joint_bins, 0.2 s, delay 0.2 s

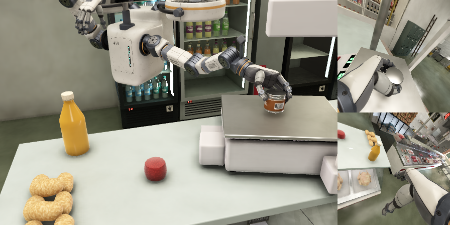R joints 148 9 -83 85 -70 101 -100, 320 56 349, 0 0 -100, 100 0 0, 96, tips 15 -12 123, 21 106 124, 4 106 125, -13 107 122, -28 104 102. L joints 53 71 5 42 5 -52 99, 362 832 210, 72 52 -47, 58 -81 -1, 55, tips 15 -15 124, 21 -88 127, 4 -82 126, -13 -82 122, -28 -84 109. Torso joints 830. Camera 1287 1037 603, -75 -49 -44, -53 85 -4

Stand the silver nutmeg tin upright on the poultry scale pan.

128 127 128 127 128 128 128 255 128 128 128 128 128 128 128 128 128 128 128 128 128 128 128 134 127 125 121 126 133 126 105 128 128 128 128 128 128 128 128 128 128 128 128 128 128 128 128
